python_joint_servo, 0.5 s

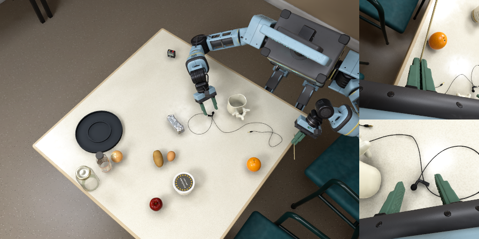R joints 74 59 -28 112 -91 77 -29, 529 -265 45, 25 56 -79, 91 -41 0, 58. L joints 122 51 -62 126 -108 91 -98, 534 190 189, 56 -18 -81, 11 -95 28, 1. Torso joints 246. Base. Camera 1403 190 1680, -39 -30 -87, -57 82 -3
right.servo_j([1.288, 1.027, -0.492, 1.957, -1.580, 1.344, -0.501])
right.gripper.move(0.058)
left.servo_j([2.132, 0.893, -1.078, 2.196, -1.880, 1.584, -1.716])
left.gripper.move(0.001)
torso.move(0.246)
base.move(0.000, 0.000, 0.000)

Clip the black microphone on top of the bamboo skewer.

right.servo_j([1.263, 1.024, -0.499, 1.954, -1.596, 1.322, -0.513])
left.gripper.move(0.000)
